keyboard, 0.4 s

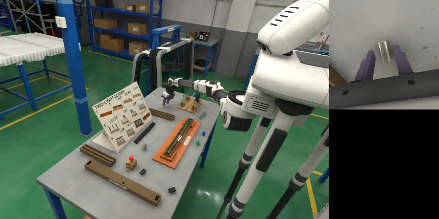R 76 768 1339, -17 97 18, 71 0 71, 36. Base. Camera 804, 5 53 85, 100 -9 0

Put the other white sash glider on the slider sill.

> d1 f5 x36
